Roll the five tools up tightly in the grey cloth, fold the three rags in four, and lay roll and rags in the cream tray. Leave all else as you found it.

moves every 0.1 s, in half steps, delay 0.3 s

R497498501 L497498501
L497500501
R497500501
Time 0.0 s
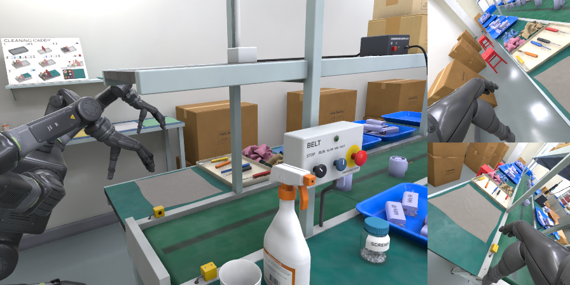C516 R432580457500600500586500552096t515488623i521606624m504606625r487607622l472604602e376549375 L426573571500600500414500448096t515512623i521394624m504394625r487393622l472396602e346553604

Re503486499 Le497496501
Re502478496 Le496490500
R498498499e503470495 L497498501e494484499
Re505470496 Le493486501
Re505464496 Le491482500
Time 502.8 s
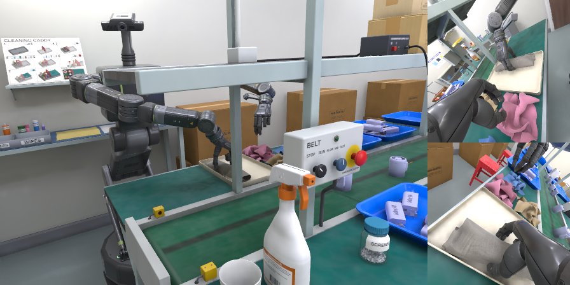C516 R505611541488599496587512548063t515508625i524586626m506586625r491540566l478539558e415544535 L550588590495599487532514594018t515470624i524437625m507436625r490460566l479461559e518526679

hold
hold
hold
R496492500
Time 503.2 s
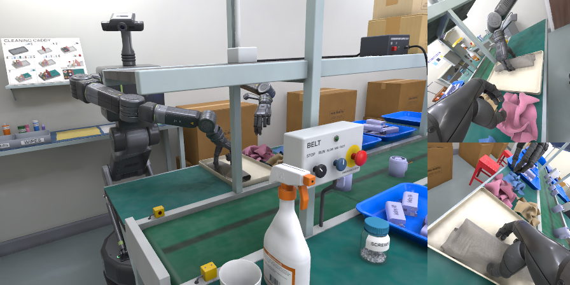C516 R506610541489599496587512548063t515508625i524586626m506586625r491540566l478539559e416544536 L550588590495599487532514594018t515470624i524437625m507436625r490460566l479461559e518526679

R497486501
R497476501
R496470503
R497468501
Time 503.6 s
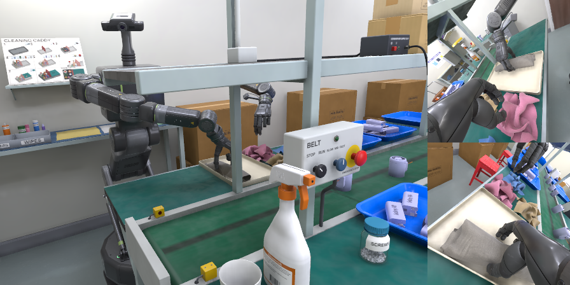C516 R506610541488599496587512548063t515508625i524586626m506586625r491540566l478539559e416543536 L550588590495599487532514594018t515470624i524437625m507436625r490460566l479461559e518526678

R497468501
R496468500
R494468499
R492470498500504500500
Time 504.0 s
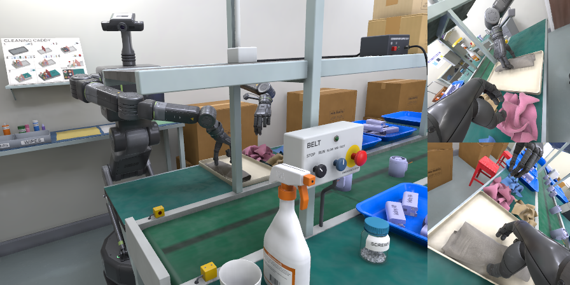C516 R506605541489599496587512548063t515508625i524586626m506586625r491540566l478539559e415541534 L550588590495599487532514594018t515470624i524437625m507436625r490460566l479461559e518526679

R488470496499508497500
R479468492500516496500
R471468490502524492500
R467466490503530490500
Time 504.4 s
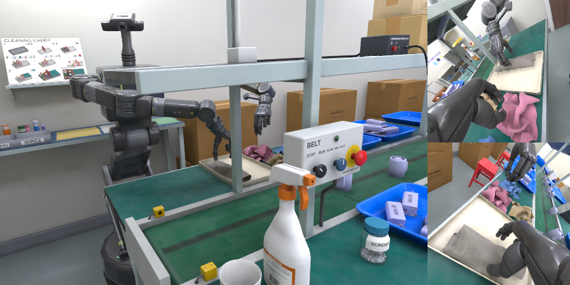C516 R505599541489599496588512546063t515508625i524586626m506586625r491540566l478539559e413538530 L550588590495599487532514594018t515470624i524437625m507436625r490460566l479461559e518526679

R467468490503530490500e450482452
R465468489502530492500e453490460
R467470490502530492500e455500466
R472474493502524492500 L497496501
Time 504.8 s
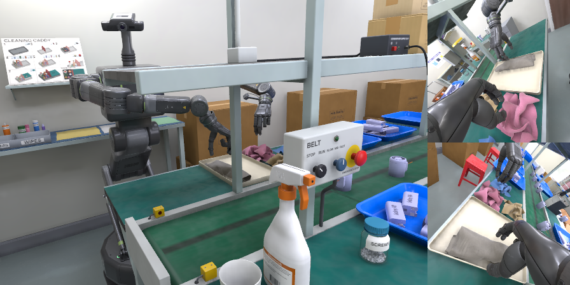C516 R500593539494600498595507531063t515508625i524586626m506586625r491540566l478539559e403533519 L549588590495599487532514594018t515470624i524437625m507436625r490460566l479461559e518526679

R478482495501518494500
R487486498
R494494499501504498500
hold
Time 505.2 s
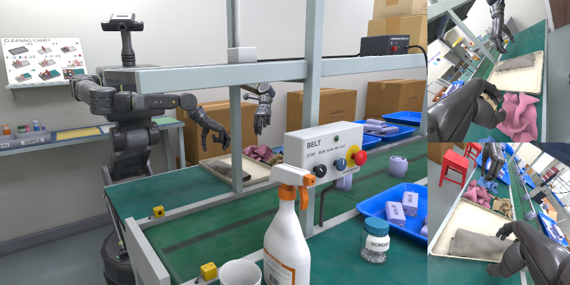C516 R495588537499600500599501513063t515508625i524586626m506586625r491540566l478539559e395532513 L549588590495599487532514594018t515470624i524437625m507436625r490460566l479461559e518527679

hold
hold
hold
hold
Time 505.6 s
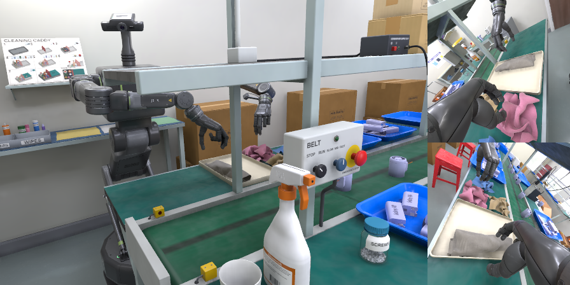C516 R494587537500600501599499510063t515508625i524586626m506586625r491540566l478539559e394532512 L550588590495599487532514594018t515470624i524437625m507436625r490460566l479461559e518527679

R498498499
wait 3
B500502500
B500510500
B500520500
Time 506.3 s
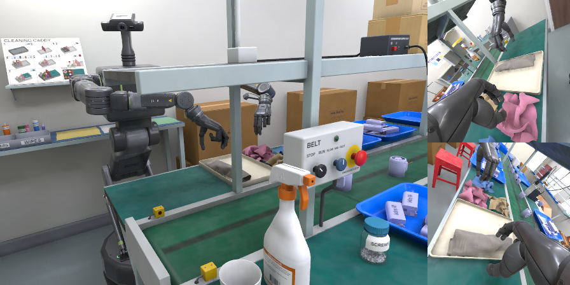C516 R494587536500600501599500510063t515508625i524586626m506586625r491540566l478539559e394532512 L549588590495599487532514594018t515470624i524437625m507436625r490460566l479461559e518527679

R503498504499500502500 B500531500
B500540500
B500547500
B500551501
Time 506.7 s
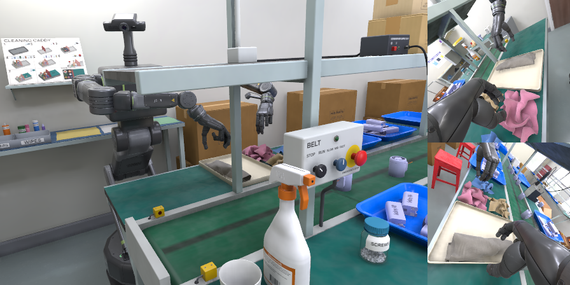C516 R500587540500600501599499510063t515508625i524586626m506586625r491540566l478539559e401532517 L556587594496599487532514594018t515470624i524437625m507436625r490460566l479461559e525527682

B500552501
B500552500
R495498497 B500550500
B500545500
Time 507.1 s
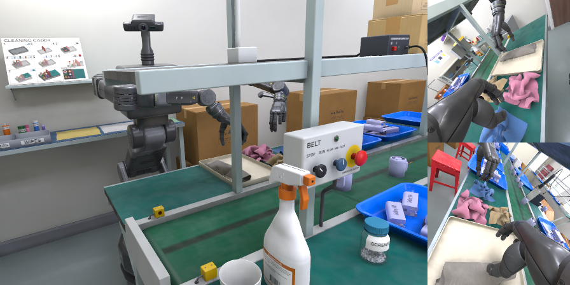C516 R520587552500600500599500511063t515508625i524586626m506586625r491540566l478539559e420532528 L575588606495599487532514594018t515470624i524437625m507436625r490460566l479461559e543527694

B500539500
B500531500
B500520500
B500510500
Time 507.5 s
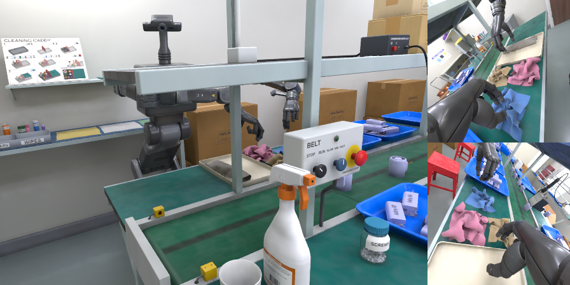C516 R537587562500600500599500510063t515508625i524586626m506586625r491540566l478539559e437532538 L592588616495599487532514594018t515470624i524437625m507436625r490460566l479461559e560527704

R494496499
hold
hold
hold
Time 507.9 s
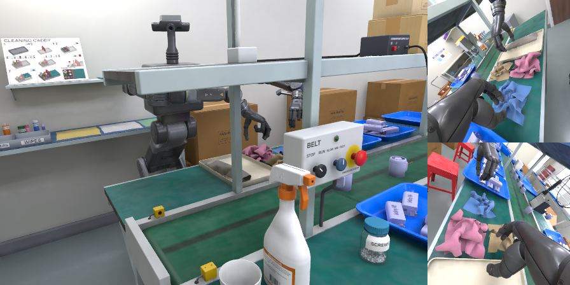C516 R542587565500600500599500510063t515508625i524586626m506586625r491540566l478539559e441532541 L597588619495599487532514594018t515470624i524437625m507436625r490460566l479461559e565527707

hold
hold
hold
hold
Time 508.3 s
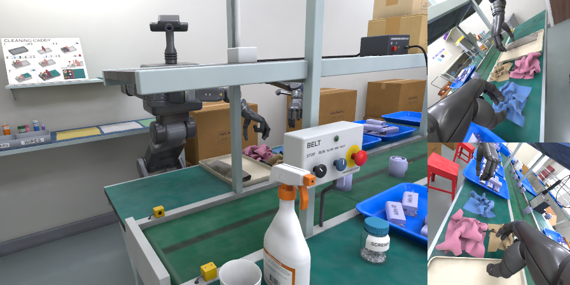C516 R542587565500600500599500510063t515508625i524586626m506586625r491540566l478539559e442532541 L597588619495599487532514594018t515470624i524437625m507436625r490460566l479461559e565527707

R499504502t500503500i500498500m500496500
R503512504499498502500t500508500i500492500m500491500
R506524505t500511500i500490500m500488500
R507530504499498502500t500510500i500490500m500488500
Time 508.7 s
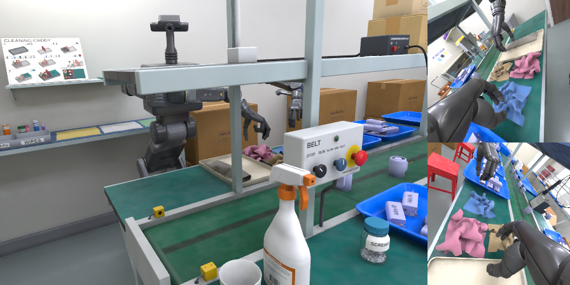C516 R542587565500600500599500510062t515508625i524585626m506585625r491540566l478539559e442532541 L597588618495599487532514594018t515470624i524437625m507436625r490460566l479461559e565527707

R507532504499496502500t500510500i500492500m500495500
R509532505499496502500t500503500i500493500m500495500
R509532505499496502500t500504500i500495500m500497500
R509534505501498503500t500502499i500497499m500498499e517538520
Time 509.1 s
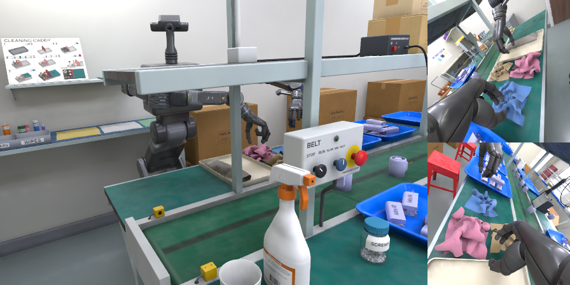C516 R543593566498600500599502512037t515520625i524574626m506572625r491540566l478539559e444536543 L597588619495599487532514594018t515470624i524437625m507436625r490460566l479461559e565527707

R509534505498498504500t501508498i500495499m500496499r500500499l501501499e518538523
R507534504499498502500t500502500i500499500m500499500r499500500l501500500e519530521
R505530503499498502500t500506499i500497499m500497499r500500499l500500499
R504528502t500498501i500502500m500501501r500500501l500500501
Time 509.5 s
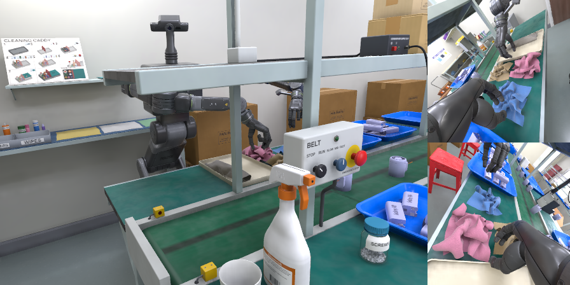C516 R546600566496600500599504514028t515525624i524568625m506569625r491540566l479539559e447542547 L597588619495599487532514594018t515470624i524437625m507436625r490460566l479461559e565527707

R501524503 L497498501
R499520502t500497501
R497520501
R497520501
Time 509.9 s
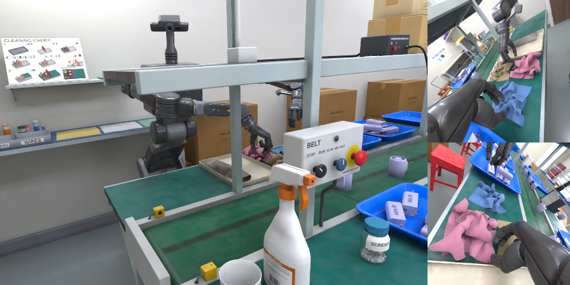C516 R547607567495600499599505515026t515526624i524568625m506568625r490540566l479539559e449545549 L597588619495599487532514594018t515470624i524437625m507436625r490460566l479461559e565527707

R497522501
R500520500
R500516500
R497510501500498500500
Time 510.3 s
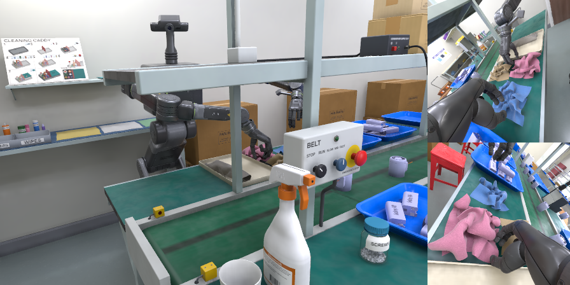C516 R547611567495600499599505515028t515525625i524568625m506568626r490540567l479539560e449548550 L597588619495599487532514594018t515470624i524437625m507436625r490460566l479461559e565527707

R497504501
hold
hold
Rt500504500i500498501m500497500
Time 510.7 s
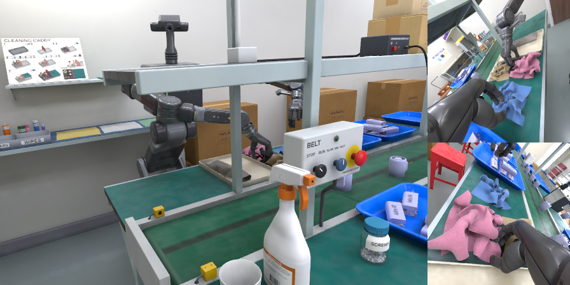C516 R547614567495600499599505516028t515525625i524568625m506568625r490540567l479539560e450550551 L597588619495599487532514594018t515470624i524437625m507436625r490460566l479461559e565527707

Rt500506500i500496501m500495500
Rt500506500i500495500m500495500
R496502500t500505500i500493500m500494500
Rt500505500i500493500m500495500
Rt500505500i500493500m500494500
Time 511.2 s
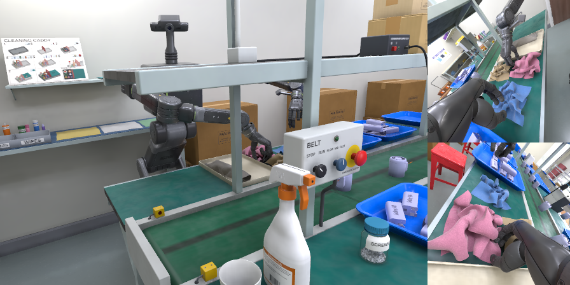C516 R548614567495600500599505516021t515529625i524566626m506565626r490540567l479539560e450550551 L597588619495599487532514594018t515470624i524437625m507436625r490460566l479461559e565527707

Rt500505500i500492499m500494500
Rt500505500i500492499m500494500
Rt500505499i500492499m500494499
Rt500506499i500493499m500494499
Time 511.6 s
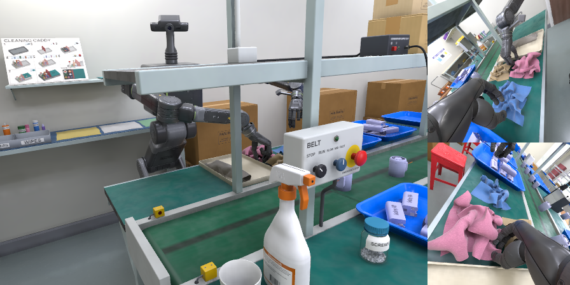C516 R548614567495600500599505516009t515535625i524560626m506558626r490540567l479539560e450550551 L597588619495599487532514594018t515470624i524437625m507436625r490460566l479461559e565527707

Rt499506500i499493499m500494500
Rt500501500i499493499m500494500
Rt500507498i498496499m500497498r500500499
Rt501515495i498493497m499494496r500500498l500500498
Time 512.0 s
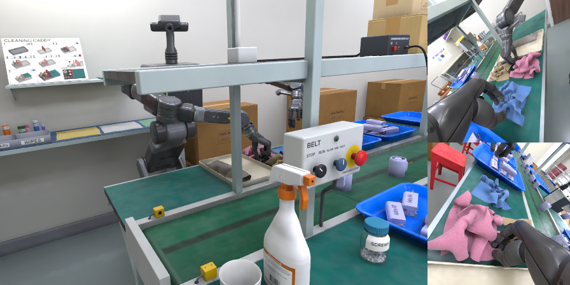C516 R547614567495600500599505516000t515538625i525553626m506553626r490540567l479539560e450550551 L597588619495599487532514594018t515470624i524437625m507436625r490460566l479461559e565527707

Rt502522493i497491497m499491495r500500497
Rt502523492i497490496m499490495r500500497l501500497
Rr500500497
Rr500500497l501501497
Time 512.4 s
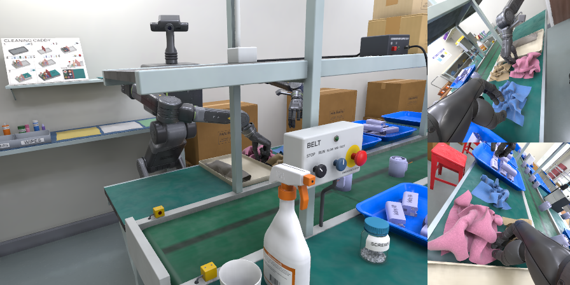C516 R547614567495600499599505516000t515538625i525551626m506551626r490540565l479539558e450550551 L597588619495599487532514594018t515470624i524437625m507436625r490460566l479461559e565527707

Rr500500497
Rr500500497l500500498
R497498501r500500497l500500498
Rl500500498
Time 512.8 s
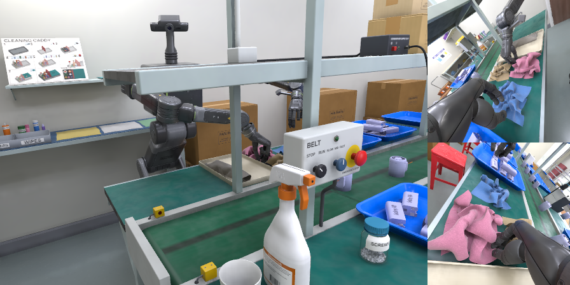C516 R547614567495600500599505516000t515538626i525551626m507551626r490540561l479540555e450550551 L597588619495599487532514594018t515470624i524437625m507436625r490460566l479461559e565527707

R497496501r500501498l500501498
hold
Rr499501499l500501499
Rr499501499l500501499
hold
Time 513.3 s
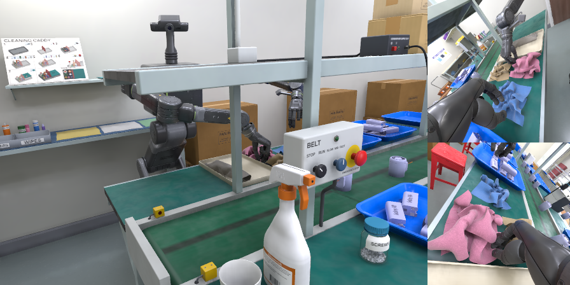C516 R547614567495600499599505516000t515539626i525551626m507551626r490541557l479541552e450550551 L597588619495599487532514594018t515470624i524437625m507436625r490460566l479461559e565527707

Rr500501499
Rr500501499
hold
Rr500502499
hold
R497494501
R499488502499500497500
R498478504500500496500
R500470504501500494500
R499464506502500492500
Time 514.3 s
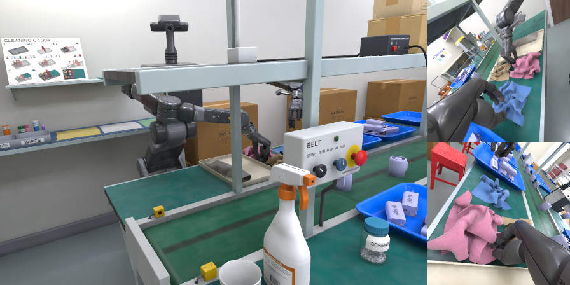C516 R547613567495600499599505516000t515539626i525551626m507551626r490543556l478542551e450549551 L597588619495599487532514594018t515470624i524437625m507436625r490460566l479461559e565527707

R501462507502500492500
R501462507502500492500e497482489
R501462507501500494500
R500468504501500494500
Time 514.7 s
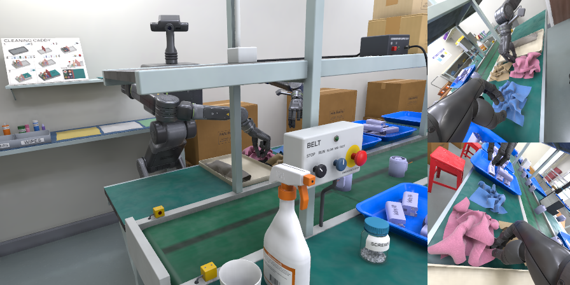C516 R548607568500600500599500516000t515539626i525551626m507551626r490543556l478542551e448547549 L597588619495599487532514594018t515470624i524437625m507436625r490460566l479461559e565527707

R500472504501500494500
R500482504
R498490504
hold
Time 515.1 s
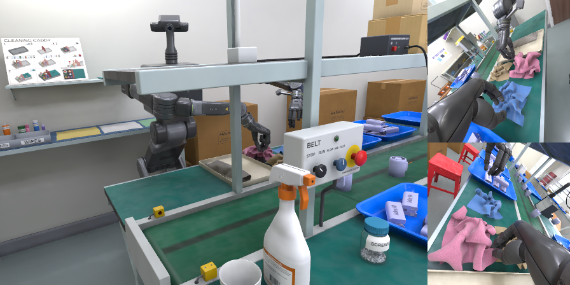C516 R549601569505600501599495516000t515539625i525551626m507551626r490543556l478542551e447544547 L597588619495599487532514594018t515470624i524437625m507436625r490460566l479461559e565527707

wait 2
R495486502500500496500
R494472504501500494500
R491454504501500489500
R489444508503498486500
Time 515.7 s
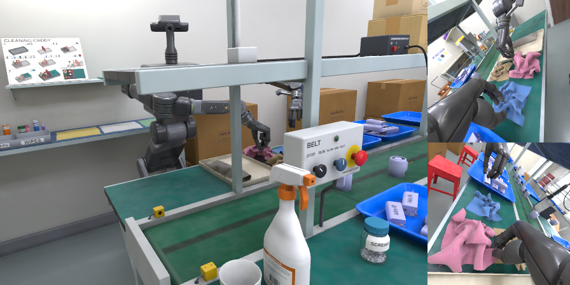C516 R549599569505600501599495516000t515539625i525551626m507551626r490543556l478542551e446544546 L597588619495599487532514594018t515470624i524437625m507436625r490460566l479461559e565527707

R489438508504498484500
R488438510504498484500e478480482
R487438507503498486500
R488438510503498486500
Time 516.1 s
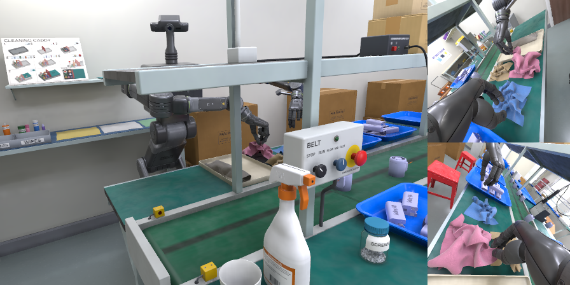C516 R548591571513599502598487516000t515539625i525551626m507551626r490543556l478542551e442542542 L597588619495599487532514594018t515470624i524437625m507436625r490460566l479461559e565527707

R489438508504500484500
R488438510502500483500
R487438507502498483500
R487438507503498486500
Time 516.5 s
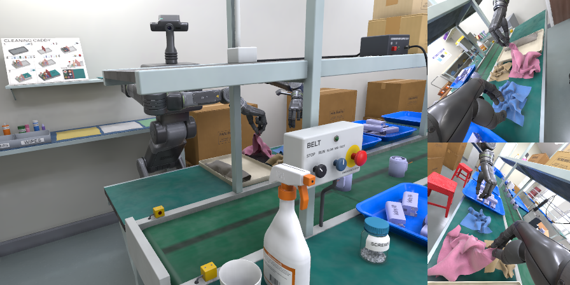C516 R546578572523597505596476517000t515539625i525551626m507550626r490543556l478542551e437538539 L597588619495599487532514594018t515470624i524437625m507436625r490460566l479461559e565527707

R489438508503498486500
R488440510503498486500
R489450508502498487500
R491464504503500490500e492488494
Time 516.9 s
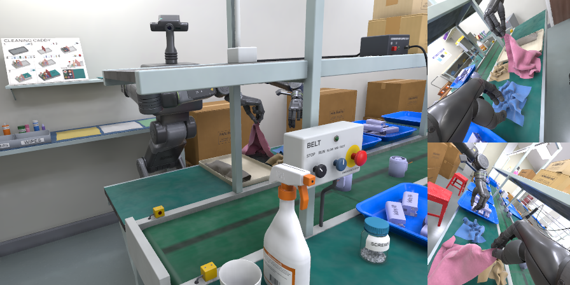C516 R545566574534594507592466517000t515539626i525550626m507550626r490543556l478542551e433537537 L597588619495599487532514594018t515470624i524437625m507436625r490460566l479461559e565527707

R495478502501500494500e497490496
hold
hold
hold
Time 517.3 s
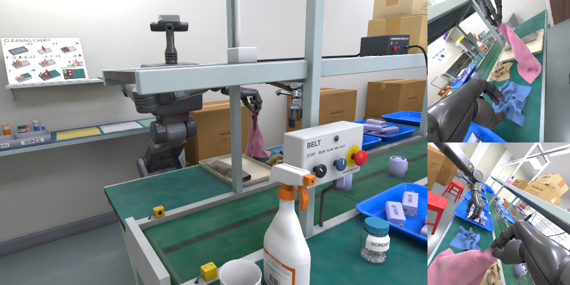C516 R544557575541591508589458517000t515539626i525550626m507550626r490543556l478542551e431535535 L597588619495599487532514594018t515470624i524437625m507436625r490460566l479461559e565527707

hold
hold
hold
hold
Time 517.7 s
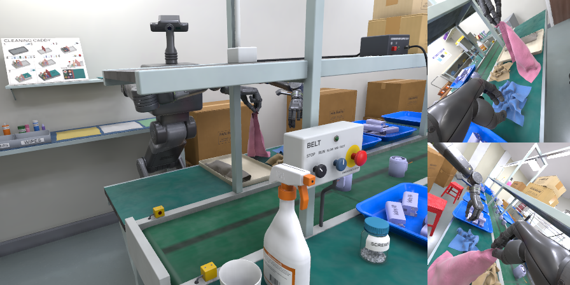C516 R544557575542591508589458518000t515539626i525550626m507550626r490543556l478542551e431535535 L597588619495599487532514594018t515470624i524437625m507436625r490460566l479461559e565527707

hold
hold
R497498501
hold
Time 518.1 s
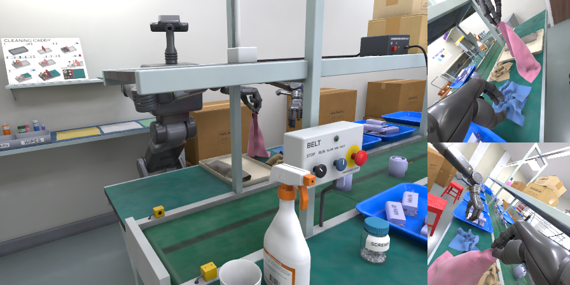C516 R544557575541591508589458518000t515539626i525550626m507550626r490543556l478542551e431535535 L597588619495599487532514594018t515470624i524437625m507436625r490460566l479461559e565527707

hold
hold
hold
hold
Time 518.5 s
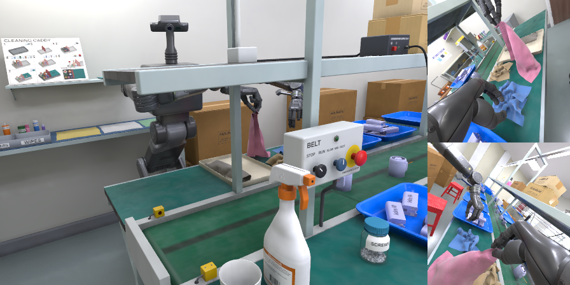C516 R544557575542591508589458518000t515539626i525550626m507550626r490543556l478542551e431535535 L597588619495599487532514594018t515470624i524437625m507436625r490460566l479461559e565527707

hold
hold
hold
hold
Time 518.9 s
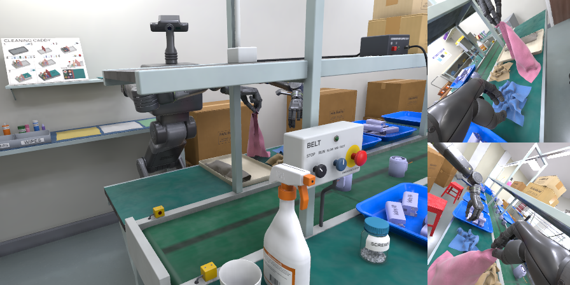C516 R544557575541591508589458518000t515539626i525550626m507550626r490543556l478542551e431535535 L597588619495599487532514594018t515470624i524437625m507436625r490460566l479461559e565527707

hold
hold
L487498498500504500500t500503500i500497500m500497500
L475500492501510498500t500509500i500491500m500492500
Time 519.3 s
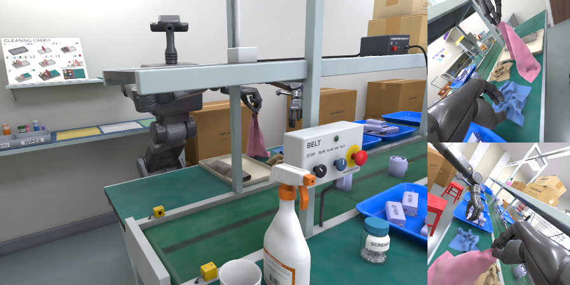C516 R544557575541591508589458518000t515539626i525550626m507550626r490543556l478542551e431535535 L597588619495599487532514594018t515470624i524437625m507436625r490460566l479461559e565527707

L460502486504518497500t500511500i500490500m500490500
L451504482504522497500i500492500
L445506481504526497500
L442506482504526497500
L445508481504526497500
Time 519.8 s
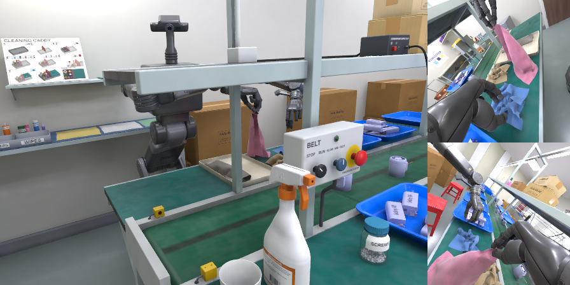C516 R544557575541591508589458518000t515539626i525550626m507550626r490543556l478542551e431535535 L592588617495599489540512591035t515478624i524428625m507428625r490460566l479461559e566526705

L446510482503524499500
L448516483503522499500
L450520484504518497500
L451524482504516497500
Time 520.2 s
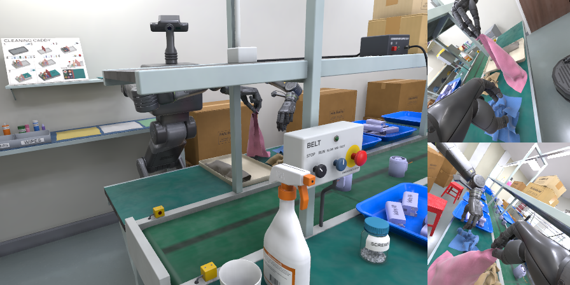C516 R544557575541591508589458518000t515539626i525550626m507550626r490543556l478542551e431535535 L581590613495600492556509583040t515481624i524426625m507426625r490460566l479461559e568525701

L453528483504516497500
L453530483504516497500
L455530484502516496500
L463522485502514496500
